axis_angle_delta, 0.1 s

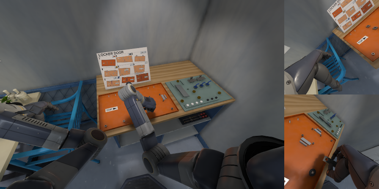R 496 -126 101, 0 0 -100, 14 -99 0, 7, tips 18 31 107, 18 61 109, 6 45 63, -10 43 56, -22 42 51. L 449 352 221, 0 0 -100, -100 0 0, 96, tips 15 12 123, 21 -106 124, 4 -106 125, -13 -107 122, -28 -104 102. Base. Camera 113 -13 666, 67 -13 -73, -19 -98 0

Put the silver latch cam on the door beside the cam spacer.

right position: 0.1 3.0 -3.0; rotation: -0.06 0.01 -1.00 1.4; gripper: 0.0; thumb: 0.0 1.1 -0.6; index: 0.2 -1.2 -0.7; middle: 0.0 0.0 0.0; ring: 0.0 0.0 0.1; little: 0.0 0.0 0.0
left position: 0.0 0.0 0.0
base: 0.0 0.0 0.0
